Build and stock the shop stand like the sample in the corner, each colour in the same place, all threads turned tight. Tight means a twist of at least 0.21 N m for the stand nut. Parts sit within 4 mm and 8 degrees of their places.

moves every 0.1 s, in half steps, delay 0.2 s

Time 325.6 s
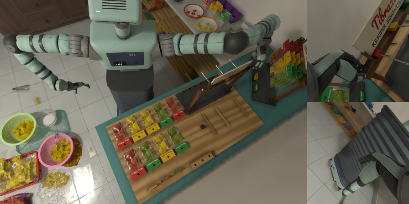C566 R375758387500600499581501558080t513490603i518589604m503590605e334649391 L643666386500600500502500600021t514478604i518442605m503445604e587609371

L499496502500522500500
L499496502500514500500
L499498502500508500500
hold
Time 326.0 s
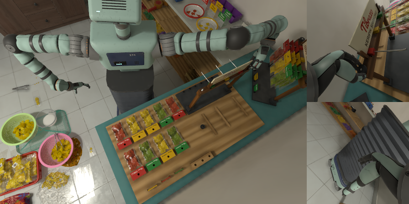C566 R375758387500600499581501558080t513490603i518589604m503590605e334649391 L643666386500600500518499598021t514478604i518442605m503446605e589610374

hold
Lt500493499i500505499m500501500
L501498503500492500500t501500500i500501500m500501500
L500498504500454500500t500501500i500499500m500499500
L498498503500412500500t500501500i500498500m500498500
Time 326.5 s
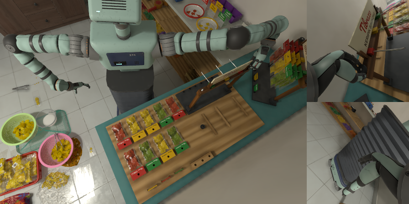C566 R375758387500600499581501558080t513490603i518589604m503590605e334649391 L643666386500600500518499598022t513478605i518442605m503446605e589610374

L498496503500394500500t500502500i500497500m500497500
L496496503500392500500t500503500i500497500m500496500
L495496504500394500500t501503500i500497500
L497498505500402500500t500496500i500504500m501502501
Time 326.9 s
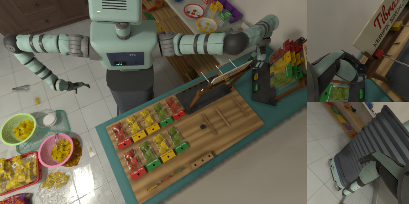C566 R375758387500600499581501558080t513490603i518589604m503590605e334649391 L643666387500600500455500589027t513480605i518439606m503444605e581610360

L498498503500440500500t499494500i500506500
L501498503500486500500
L503498502500542500500t500497499i500502499m500501499
L503498502500588500500t501492498i499504499m500502499
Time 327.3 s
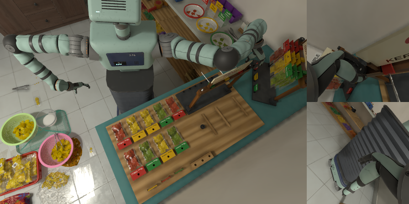C566 R375758387500600499581501558080t513490603i518589604m503590605e334649391 L642666387500600500413500550024t513479605i518441606m504444606e575614350

L503498502500606500500t501488496i499508497m500503498
L502498501500610500500t501487497i499509498m500504499
L500498500500608500500i500510498
L501498498498608499500t500488497
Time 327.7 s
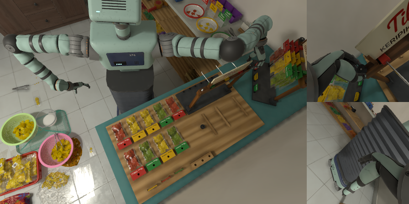C566 R375758387500600499581501558080t513490603i518589604m503590605e334649391 L643666387500600501471499596021t514477604i517442605m504445605e584609366

L499498497497608501500
L500498500500598500500t500490497i500507498
L501498503500560500500t500497499i500502499m500501499
L499498502500512500500t500501500i500499500m500499500
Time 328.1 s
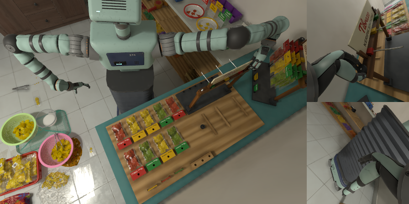C566 R375758387500600499581501558080t513490603i518589604m503590605e334649391 L643666386500600500541500591021t514477604i518442605m503446605e591612379

L497498501500456500500t500501500i500499500m500498500
L498496503500412500500t500502500i500498500m500498500
L498496503500394500500t500502500i500497500m500497500
L498496503501392498500t501503500i499496500m500496500
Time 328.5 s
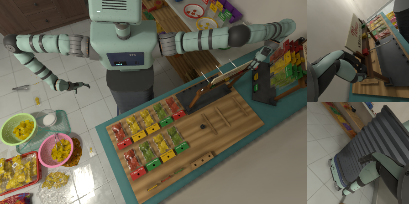C566 R375758387500600499581501558080t513490603i518589604m503590605e334649391 L643666386499600500535500594024t513479604i518440605m503444605e589610376

L497496505501392498500t501503500i499497500m500497500
L498496503500394500500t500502500i499500500m500497500
L498496503500394500500i500502500
L498498503500402500500t499497500i501503500m500502500e452522425
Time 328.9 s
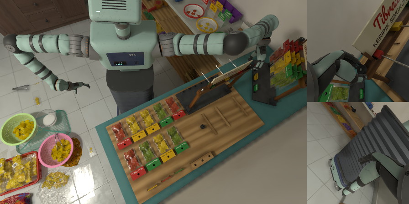C566 R375758387500600499581501558080t513490603i518589604m503590605e334649391 L642666387500600500454500589031t514482604i517436605m503441605e581610360

L498498503500440500500t499495500i501505500m500504500
L498498503500486500500i500505500m500504500
L503498504500542500500t499496500i500505500m500504500
L503498502500588500500t500498500i500502500m500499500
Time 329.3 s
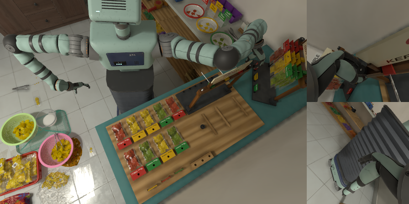C566 R375758387500600499581501558080t513490603i518589604m503590605e334649391 L642666387500600500413500550026t513479604i518440605m503442605e575613350

L503500502500606500500t500493499i500504499m500501500
L503500502500610500500t501488497i500507498m500502499
L503498499500610500500t500487496i500508498m500503499
L501498498500608500500t500486496i499510497m500504499
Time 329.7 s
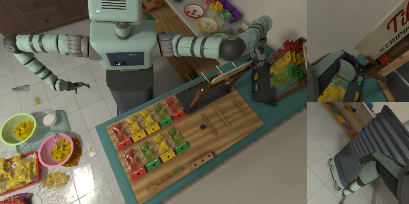C566 R375758387500600499581501558080t513490603i518589604m503590605e334649391 L642666387500600500461500592023t513478605i518442606m503443605e584609366

L498498499499606502500i499511497
L500498500497598501500t500491497i500508498m500503499
L502496501498560499500t500497500i500503500m500501500
L499496502501512498500t500501500i500499500m500499500
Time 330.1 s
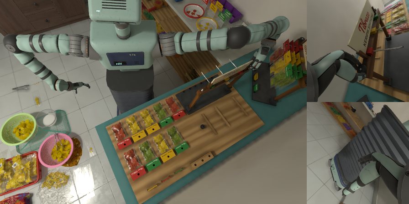C566 R375758387500600499581501558080t513490603i518589604m503590605e334649391 L642666386499600500541500591021t513477604i517442605m503445605e591611380

L497498501500456500500t500501500i500498500m500498500
L499498502500412500500t500501500i500498500m500497500
L498496503500394500500t500502500i500497500m500496500
L497496505500392500500t500503500
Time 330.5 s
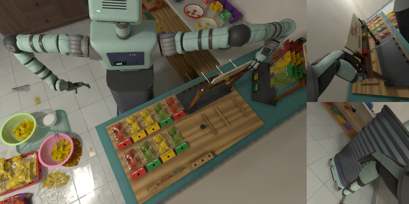C566 R375758387500600499581501558080t513490603i518589604m503590605e334649391 L643666386500600500535500594025t513479604i518440605m503444605e589610376

L497496505500394500500
L498496503501394498500i501500500m500499500
L498496503501394498500t500501500i500501500m500499500
L496498503500402500500t500497500i500503500m500502501
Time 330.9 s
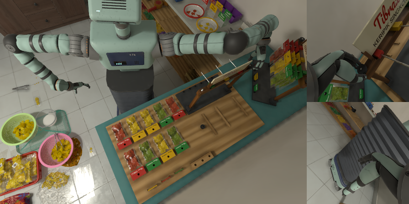C566 R375758387500600499581501558080t513490603i518589604m503590605e334649391 L642666387500600500455500589030t513481604i518437606m503440605e581609360

L498498503500438500500t500495500i499506500m500504501
L501498503500486500500m500505500
L503498504502544501500t499500500i500501500m500501500
L503498502502588501500t500495499i500504499m500501499
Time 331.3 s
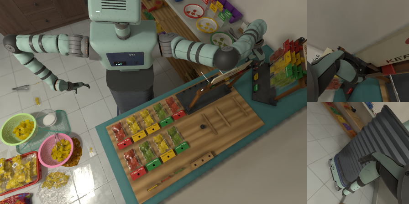C566 R375758387500600499581501558080t513490603i518589604m503590605e334649391 L642666387501600500413500550025t513479604i518441606m503442606e575613350

L503498502499606502500t500490497i500507498m500502499
L502500501497608501500t501486496i500509497m501504498
L501498498498608499500
L501498498500608500500i500510498
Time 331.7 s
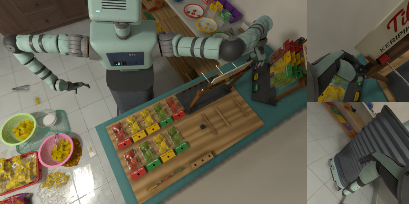C566 R375758387500600499581501558080t513490603i518589604m503590605e334649391 L643666387500600500471500596022t513478604i518442605m503444605e584609366

L500498500500608500500
L500496500498600499500t500491498i499508499m500502500
L500496500498560499500t500497499i499503499m500501500
L499498502500512500500t500501500i500500499m500499500
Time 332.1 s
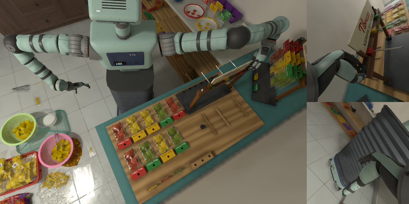C566 R375758387500600499581501558080t513490603i518589604m503590605e334649391 L643666386500600500549500587022t513478604i518441606m504445604e591611379

L497498501500456500500t500501500i500499500m500499500
L498498503500412500500t500502500i500498500m500498500
L500496504500394500500t500502500i500497500m500497500
L498496503500392500500
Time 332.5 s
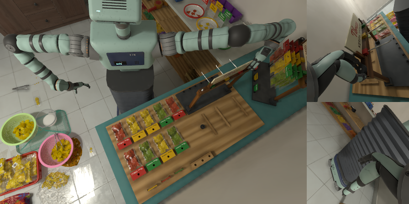C566 R375758387500600499581501558080t513490603i518589604m503590605e334649391 L643666386500600500526500597025t513479604i518440605m504443605e589610376

L497496505500392500500i500499500
L498496503500394500500i500501500
L498496503500394500500t500501500m500498500
L496498503502402501500t500498500i500502500m500502500
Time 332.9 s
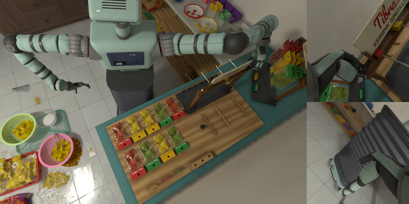C566 R375758387500600499581501558080t513490603i518589604m503590605e334649391 L643666387500600500446500584029t513481604i518438605m504441605e581610360

L496498503500440500500t500496500i500505500m500504500
L501498503500486500500
L503498504502538501500t500496500i500505500
L503498504500576500500t500497499i500501499m500499500
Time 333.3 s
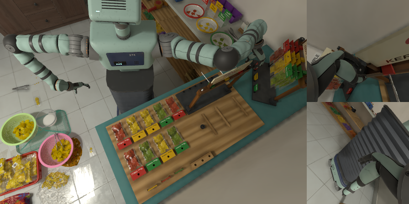C566 R375758387500600499581501558080t513490603i518589604m503590605e334649391 L642666387500600500413500550025t513480604i518441605m504443605e575614350

L503498504498592499500t500492499i499504499m500501500
L502498501500596500500t500487497i499507498m500502499
L501498498500596500500i499508498m500503499
L501498498498590499500t500487497i500510498m500505499
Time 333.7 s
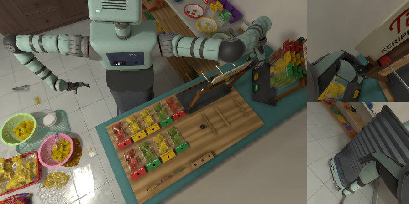C566 R375758387500600499581501558080t513490603i518589604m503590605e334649391 L642666387500600500453500588024t514478604i518441605m504443605e583609364

L501498503498566499500
L501498503500538500500
L499498502500522500500
L499498502500514500500
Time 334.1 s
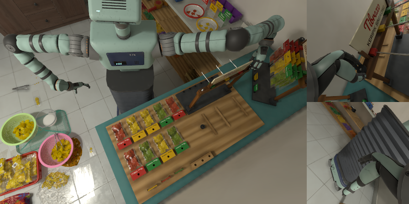C566 R375758387500600499581501558080t513490603i518589604m503590605e334649391 L643666386500600500512500599022t514478604i518442605m503444605e588610373

L499498502500508500500
hold
hold
hold
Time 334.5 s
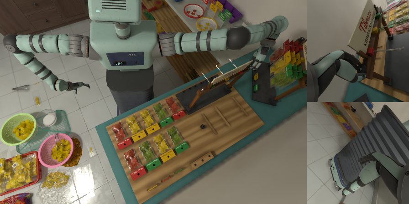C566 R375758387500600499581501558080t513490603i518589604m503590605e334649391 L643666386500600500519500598022t514478604i518442605m503445605e589610375

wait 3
Lt499494498i500505499m500501499
L501500503500492500500t501500500i500501500m500501500
L501500503500454500500t500501500i500499500m500499500
L498498503500414500500t500501500i500498500m500498500
L496496503500396500500t500502500i500497500m500497500
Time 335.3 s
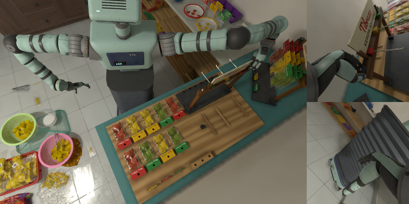C566 R375758387500600499581501558080t513490603i518589604m503590605e334649391 L643666386500600500512500599023t513479604i518441606m503444605e588610372

L496496503500392500500t500503500i500497500m500496500
L498496503500392500500t501503500i500497500
L498498503500400500500t500497500i499504500m500503500
L498498503500440500500t499494500i499506500
